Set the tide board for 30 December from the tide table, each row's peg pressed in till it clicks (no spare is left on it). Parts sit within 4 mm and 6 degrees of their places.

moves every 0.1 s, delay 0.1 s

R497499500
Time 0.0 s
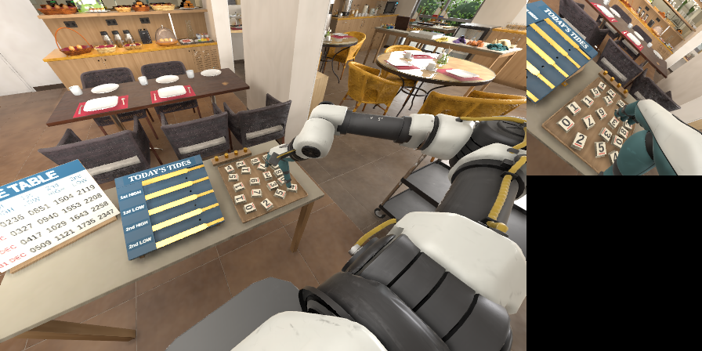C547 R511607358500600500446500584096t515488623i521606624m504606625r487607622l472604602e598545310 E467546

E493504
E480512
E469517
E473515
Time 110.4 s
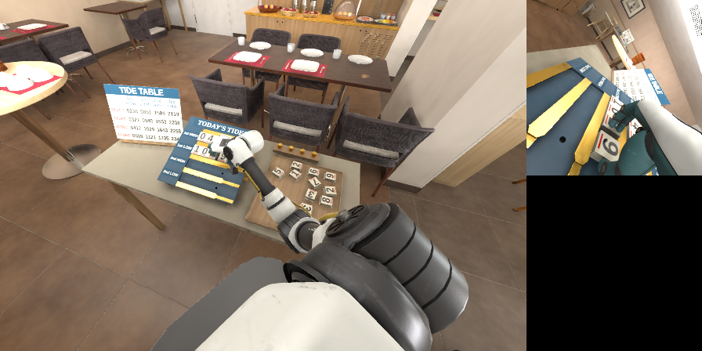C551 R456636389485590541406474523050t515514624i524579625m506579625r490540565l478540558e525622301 E460550

R492498501
Rl501500501
R500497498
R501494497
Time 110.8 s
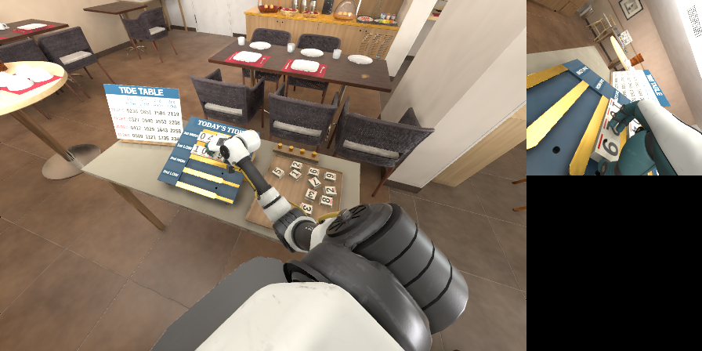C551 R453636390484590541407473523050t515514624i524579625m506579625r490540566l479539559e522622301 E460550

R500489495
R499482494500499500500
R501478492500498500500
R508477493499496499500
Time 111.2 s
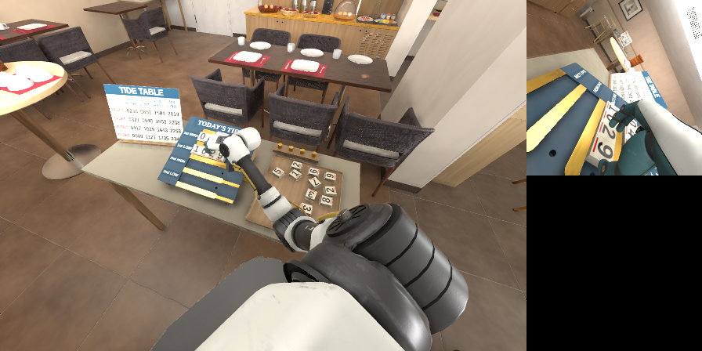C551 R453631388483590540407472522050t515514624i524579625m506579625r490540566l479539559e522622302 E460550

R517480494498494499500
R529486496497490498500
R539494497495486497500
R546500499494482495500
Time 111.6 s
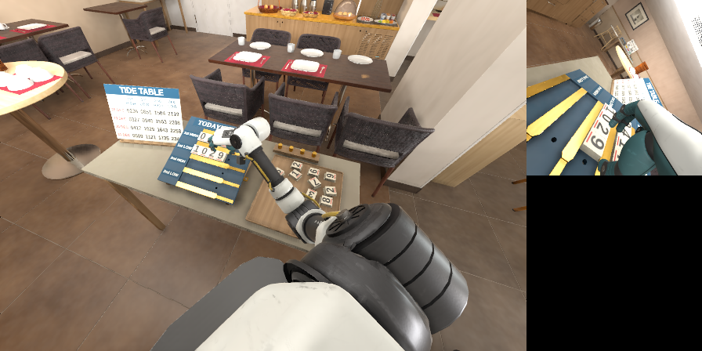C551 R462625386481591536404475513050t515514624i524579625m506579625r490540566l479539559e532619307 E460550

R550503499493481495500
R556507499492480494500
R561510499492479493500
R564512501493478492500
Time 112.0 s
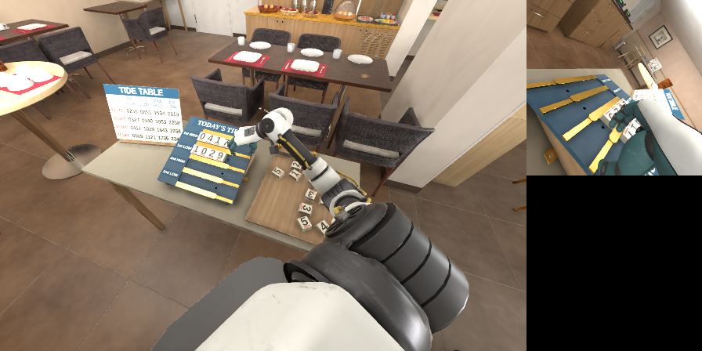C551 R482628386481596522402483489050t515514624i524579625m506579625r490540566l479539559e556606316 E460550

R566514502494477492500
R565519502495477492500
R564522501495477492500
R562527501496478491500
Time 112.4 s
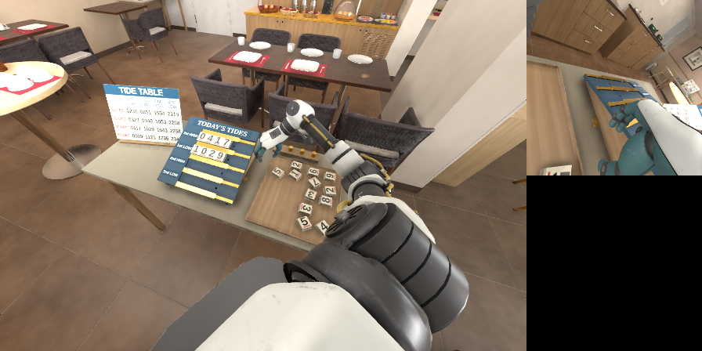C551 R508635386487599509409492460050t515514624i524579625m506579625r490540566l479539559e568593322 E460550

R560530500497479491500
R553529498497480492500
R544526496497483493500
R529519494498488495500
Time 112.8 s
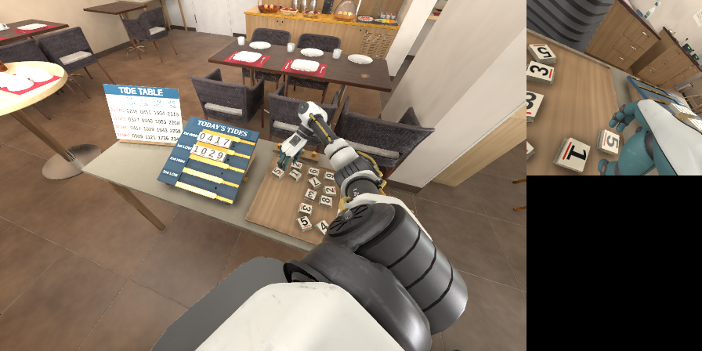C551 R532647386495600502423498436050t515514624i524579625m506579625r490540566l479539559e563592325 E460550

R518512494499492496500
R509505496499495497500
hold
hold
